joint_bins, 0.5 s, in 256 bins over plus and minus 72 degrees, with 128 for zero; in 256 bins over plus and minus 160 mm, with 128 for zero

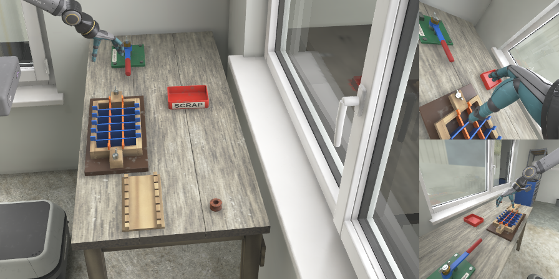R joints 48 20 53 116 -3 17 -23, 507 51 218, 0 0 -100, 92 40 0, 81, tips 13 -10 103, 20 88 105, 5 90 106. Torso joints 585. Base. Camera 638 -1704 1151, 10 79 -60, 99 -12 1

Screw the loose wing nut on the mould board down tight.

done
